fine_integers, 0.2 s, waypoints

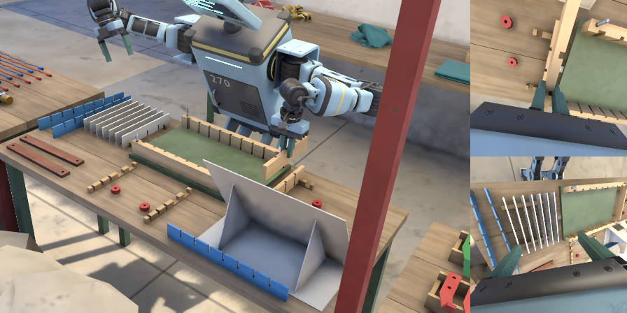R 370 -346 269, 0 43 -90, -10 90 43, 110. L 394 426 145, 0 0 -100, 0 -100 0, 13. Base. Camera 1662 1074 960, -72 -48 -51, -58 81 5
37048,-34627,26893,-1524,30346,6941,11000,39419,42564,14475,-31401,-27,33,1338,0,0,0

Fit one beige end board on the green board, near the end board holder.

37049,-34656,26861,-1520,30340,6947,11000,39361,37602,14475,-31426,-25,38,0,-9,0,1
